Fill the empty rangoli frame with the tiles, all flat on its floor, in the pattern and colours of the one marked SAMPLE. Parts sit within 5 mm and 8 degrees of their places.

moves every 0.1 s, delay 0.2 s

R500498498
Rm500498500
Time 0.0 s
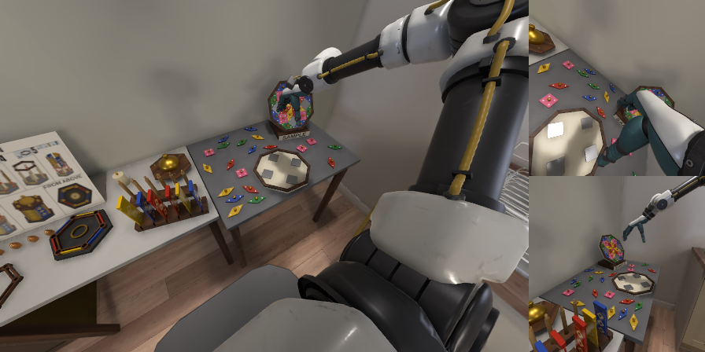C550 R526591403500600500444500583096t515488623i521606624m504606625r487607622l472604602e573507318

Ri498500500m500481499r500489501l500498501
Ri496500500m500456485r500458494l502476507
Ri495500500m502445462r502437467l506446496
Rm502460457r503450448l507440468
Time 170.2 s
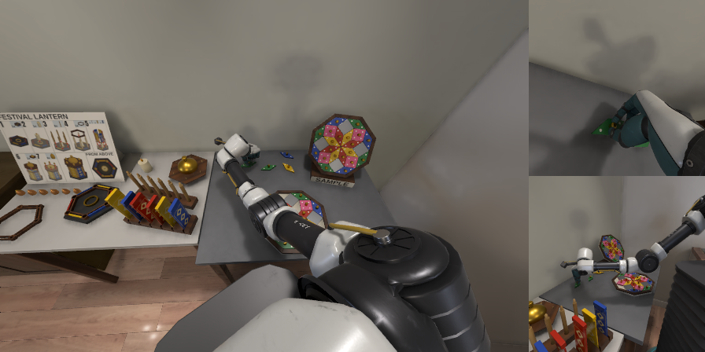C550 R485657406501600503536497593001t514534624i517557625m507544564r490541557l479540552e508610307

R500496499t503509497m500501498r499501499l500501499
R500492498
R500485498
R500479498r500502499
R501476495500499500500
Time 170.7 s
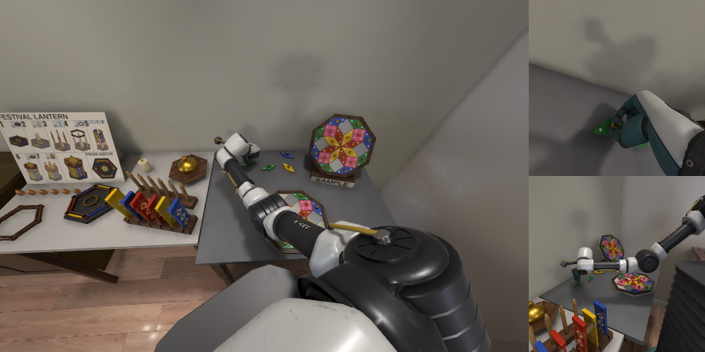C550 R485655406501600503536497593002t515534624i517557625m507545563r490542556l478541551e508610307

R503475488500496500500
R507478477500492500500
R511482466500489500500
R515488457500486500500
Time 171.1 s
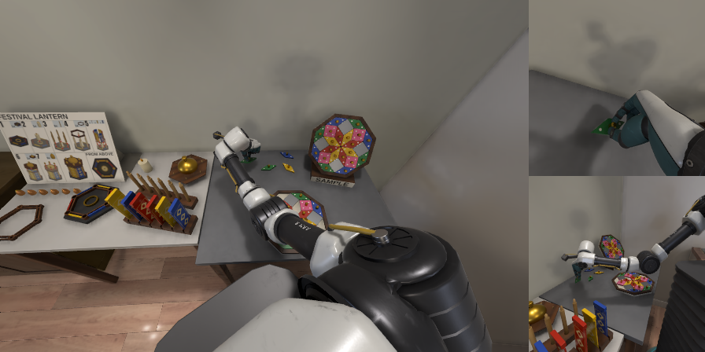C550 R486646402501600503531497595002t515534624i517557625m507545563r490543556l478541551e510614304

R517493452500483500500
R518497449500482500500
R518499448500482500500
R518499447499482499500
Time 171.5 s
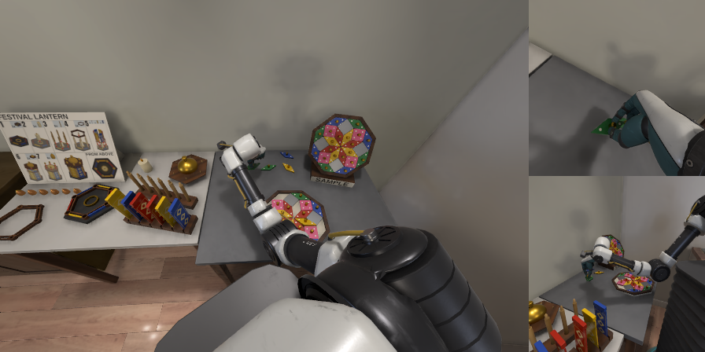C550 R493643384500600504510496599002t515534624i517557625m507545563r490543556l478541551e520626290

R518499448499482499500
R517499449499481500500
R518500448500481500500
R517500450500482500500
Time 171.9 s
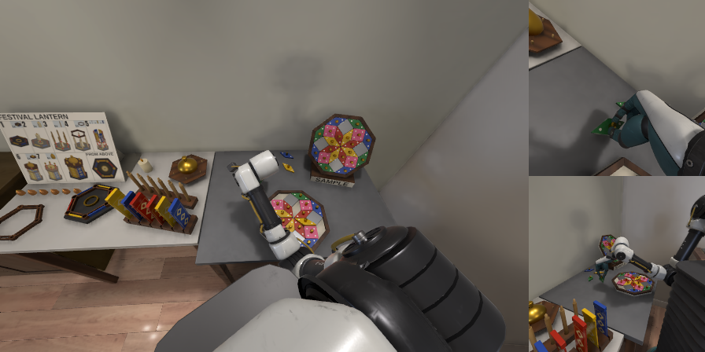C550 R500643364500600504485496599002t515534624i517557625m507545563r490543556l478541551e534633274

R516502454499484500500
R512506462499487500500
R509510471499490500500
R505513481499493500500
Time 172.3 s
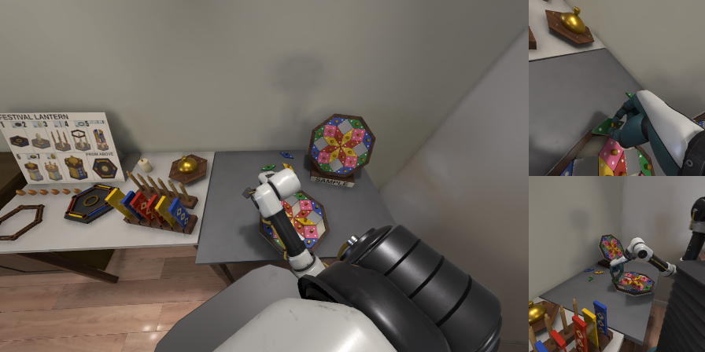C550 R507644346499600504463496593002t515534624i517557625m507545563r490543556l478541551e549634260

R502514492
R500511498
hold
hold
